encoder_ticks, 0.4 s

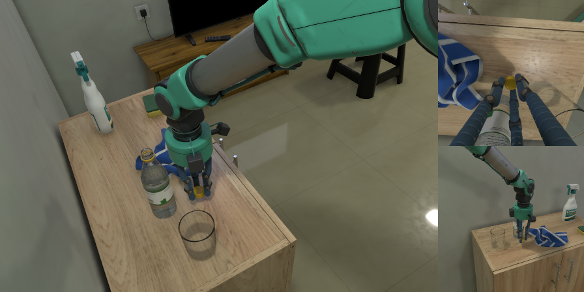R joints -63 45 26 58 0 50 -118, 430 801 849, 1 1 -100, 2 -100 -1, 30. Torso joints 143. Camera -75 538 1532, 68 26 -69, 28 -96 -8
1326,2561,2344,2712,2045,2616,710,30,143

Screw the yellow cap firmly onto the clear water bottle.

1318,2517,2308,2711,2047,2704,656,0,143
